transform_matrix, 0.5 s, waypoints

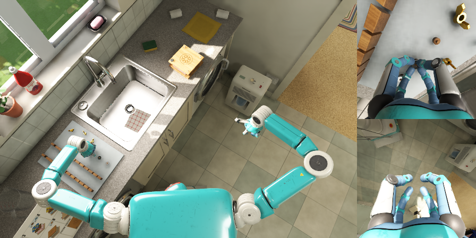R 418 -380 230, 1 0 -100, 50 -86 0, 26, tips 0 -20 123, 20 0 123, 0 20 123, -20 0 123. L 405 523 34, 1 1 -100, 67 74 2, 11, tips 0 10 121, 14 0 122, 0 -14 122, -12 0 121. Base. Camera 47 -17 1438, 36 0 -93, -6 -100 -3
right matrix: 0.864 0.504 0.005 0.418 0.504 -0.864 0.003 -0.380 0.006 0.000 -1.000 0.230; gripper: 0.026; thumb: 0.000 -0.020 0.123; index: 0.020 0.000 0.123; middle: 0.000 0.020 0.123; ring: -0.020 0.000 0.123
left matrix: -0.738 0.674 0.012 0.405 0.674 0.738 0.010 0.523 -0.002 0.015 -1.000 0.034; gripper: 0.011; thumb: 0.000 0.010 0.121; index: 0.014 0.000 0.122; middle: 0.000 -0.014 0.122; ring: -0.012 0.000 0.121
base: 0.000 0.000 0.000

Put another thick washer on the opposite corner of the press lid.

right matrix: 0.864 0.504 0.005 0.419 0.504 -0.864 0.003 -0.379 0.006 0.000 -1.000 0.230; gripper: 0.027
left matrix: -0.729 0.684 0.009 0.418 0.684 0.729 0.009 0.508 0.000 0.013 -1.000 0.102; gripper: 0.000; thumb: 0.000 0.003 0.117; index: -0.001 0.000 0.114; middle: 0.000 0.001 0.115; ring: -0.001 0.000 0.115
